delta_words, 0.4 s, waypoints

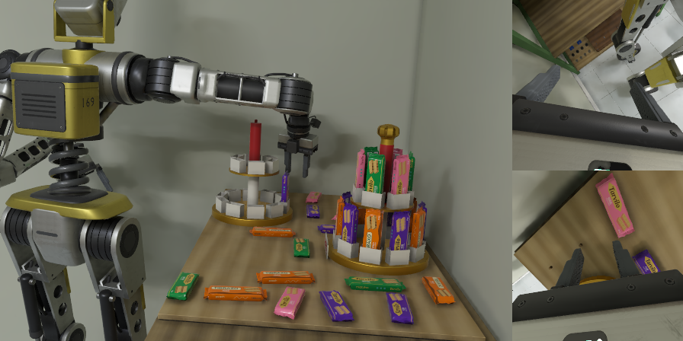R 137 335 1617, 4 97 24, 88 8 -47, 46. L -471 431 1566, 57 78 -25, -71 32 -62, 110. Base. Camera 1292, 1 20 98, 100 -4 0

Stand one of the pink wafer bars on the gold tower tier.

R right 55 down 39 away 11 ccw 13 tipright 5 L right 0
